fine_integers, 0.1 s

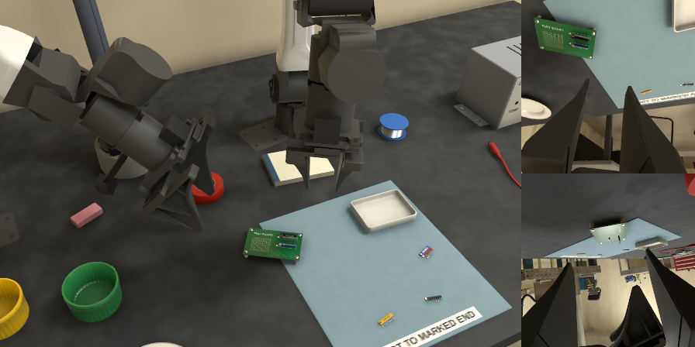R 232 32 69, 48 59 -64, -78 63 0, 70. L 312 178 112, 25 -21 -95, 65 76 1, 36. Camera 695 -144 564, -64 38 -66, 51 86 0
23219,3231,6893,-10009,20867,4599,7004,31162,17791,11211,9717,26513,-1545,3573

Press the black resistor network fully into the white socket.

23216,3233,6890,-9999,20859,4606,7004,31160,17794,11273,9717,26513,-1545,3531
